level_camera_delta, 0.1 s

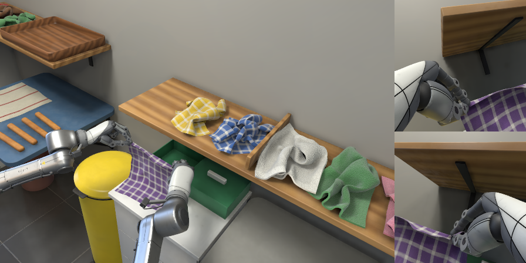R -22 732 751, -14 58 80, 35 -73 59, 0, tips 18 48 133, 26 59 136, 7 55 134, -11 47 60. L -208 733 888, 75 64 18, -45 69 -57, 0, tips 18 -48 133, 26 -56 135, 6 -55 134, -11 -46 61. Base. Camera 1637, 4 60 80, 100 -7 0

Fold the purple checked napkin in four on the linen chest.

R506510508501501501500t501516493i497489495m499492496r500499501 L505511510501499499500t501485494i497508496m499507497r500501500 B500500500
